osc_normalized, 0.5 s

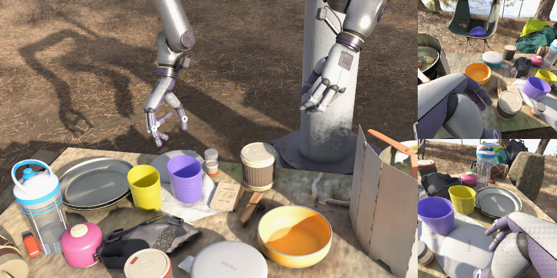R 482 -265 82, -1 43 -90, 89 -40 -21, 56, tips 17 20 137, 28 108 138, 6 78 137, -11 31 87. L 375 80 212, 9 -59 -80, -86 -45 24, 45, tips 16 -21 137, 25 -83 138, 6 -83 138, -11 -31 88. Camera 1308 470 735, -68 -51 -53, -56 83 -8

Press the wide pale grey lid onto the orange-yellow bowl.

[-0.185, -0.070, -0.003, 0.484, 0.094, -0.678, 0.15, 0.000, 0.021, -0.002, -0.011, -0.124, -0.002, 0.000, 0.000, 0.000, 0.000, 0.000, 0.000, 0.001, -0.081, -0.055, -0.478, 0.166, 0.573, 0.14, 0.000, 0.000, 0.000, 0.000, 0.000, 0.000, 0.000, 0.000, 0.000, 0.000, 0.000, 0.000]
